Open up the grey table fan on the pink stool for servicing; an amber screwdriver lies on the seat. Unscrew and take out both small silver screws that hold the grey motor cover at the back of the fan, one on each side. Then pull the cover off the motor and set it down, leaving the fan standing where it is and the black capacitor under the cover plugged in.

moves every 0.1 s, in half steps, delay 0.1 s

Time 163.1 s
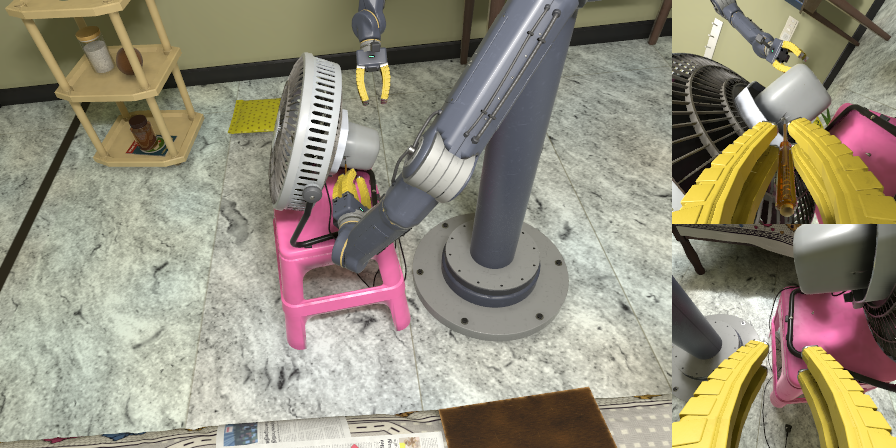C548 R508737577500564423400500499034e529629667 L488732490502502600548588498010e528657414

L502512499498502609500
L498514499499502612500
L498514499499500612500
L496512501499500612500
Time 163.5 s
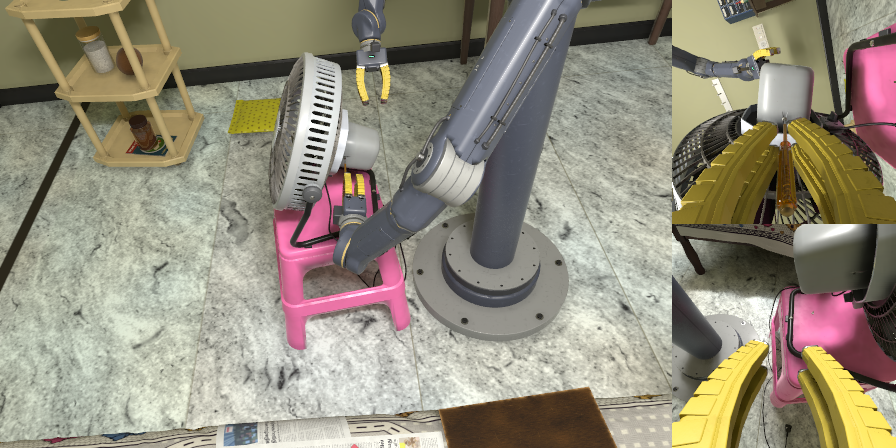C548 R508737577500564423400500499034e529629667 L488735490501504600472596497010e532660413

L492510500497500611500
L487508501498502609500
L487508501499502605500
L489506501498502599500
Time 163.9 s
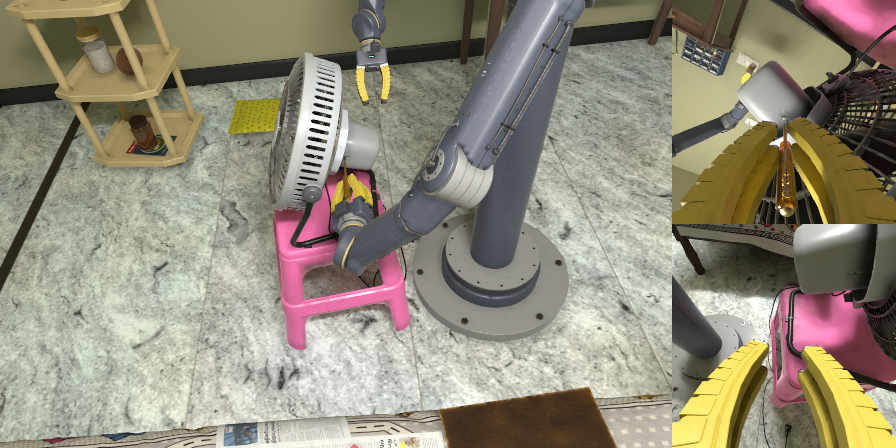C548 R508737577500564423400500499034e529629667 L486737490499505600413549497010e536664415

L490502499498500593500
L490500499499500587500
L490500499500502577500
L491498502500502548500
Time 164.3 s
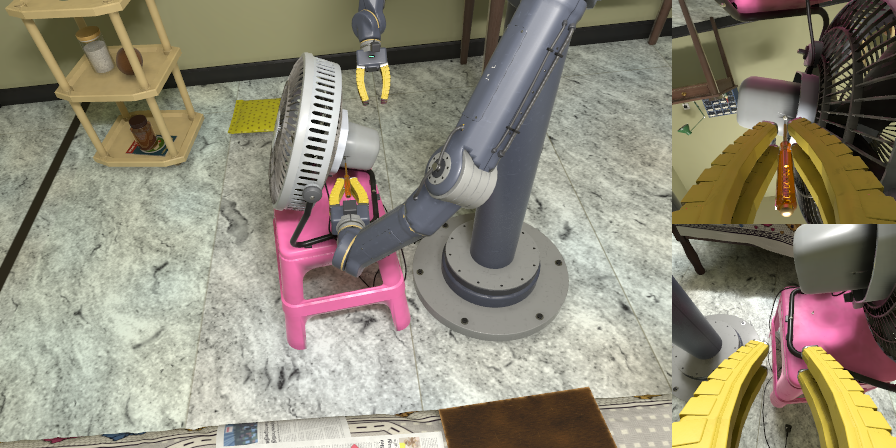C548 R508737577500564423400500499034e529629667 L484737490497504600401486497010e539667417

L498498501499500518500
hold
hold
L499502502
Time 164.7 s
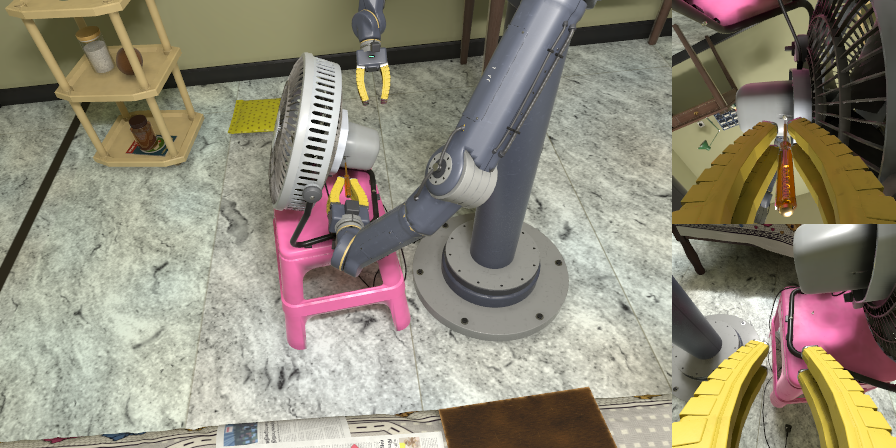C548 R508737577500564423400500499034e529629667 L484737490496504600404472498010e539668418

L498504501
L498504501
L499502502
L501500504
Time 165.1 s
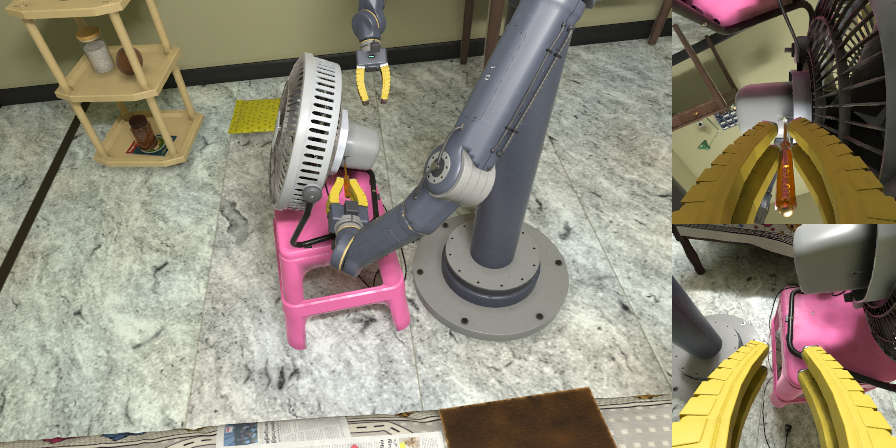C548 R508737577500564423400500499034e529629667 L483738490496504600404472498010e538668419

hold
L498500506
L500500508
hold
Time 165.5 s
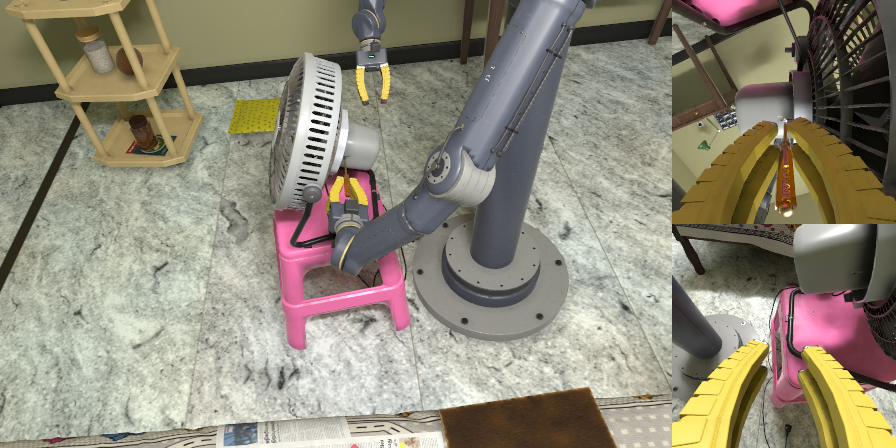C548 R508737577500564423400500499034e529629667 L483738491496504600404472498010e539668419

L501500504
hold
hold
L501500498
